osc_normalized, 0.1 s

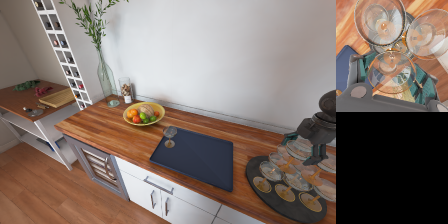R 673 -302 260, 0 0 -100, -85 -52 0, 88. Base. Camera 131 36 695, 75 35 -56, 42 -91 0

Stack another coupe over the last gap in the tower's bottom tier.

[-0.001, -0.002, -0.030, 0.000, 0.000, 0.000, -0.41, 0.000, 0.000, 0.000]
